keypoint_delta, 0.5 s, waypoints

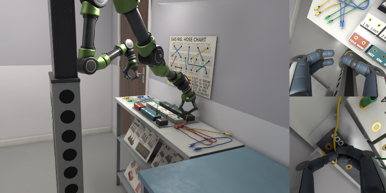R 287 448 1366, 1 100 0, -99 1 16, 0, tips 0 -9 129, 12 5 131, -12 5 131. L -92 272 1563, -12 95 28, 77 27 -57, 16, tips 0 17 129, 12 -16 131, -12 -16 131. Base. Camera 1334, 1 24 97, 100 -3 0

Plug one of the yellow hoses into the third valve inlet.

R499503499499500500499500500t500506497i500495498m500496498 L500500500504501497497499503t500500500i500500500m500500500 B500500500
